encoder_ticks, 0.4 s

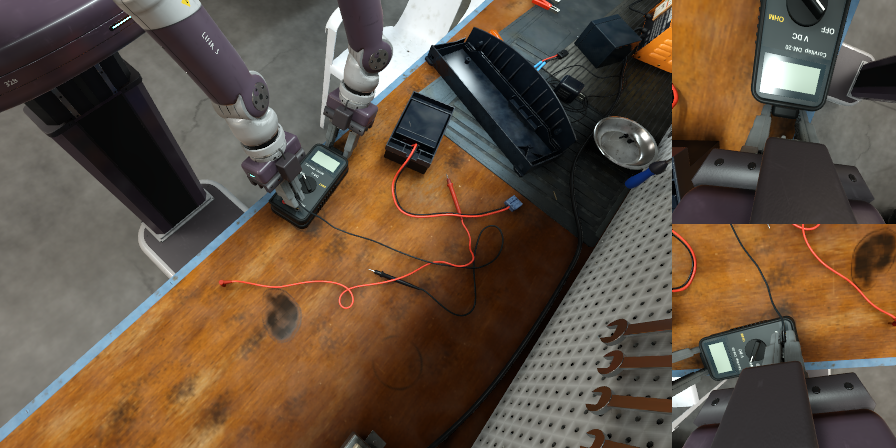R joints -46 48 44 66 -69 15 107, 432 113 85, 37 3 -93, 9 -100 0, 8. L joints 28 44 71 44 37 33 -143, 395 290 23, 5 -34 -94, -99 -16 0, 36. Torso joints 939. Camera 672 -90 693, -22 33 -92, 74 66 6
1530,2591,2544,2801,1266,2219,3260,8,2372,2554,2854,2552,2464,2421,425,36,939

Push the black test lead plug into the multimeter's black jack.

1531,2609,2544,2783,1267,2218,3257,0,2372,2555,2853,2553,2462,2422,428,0,938
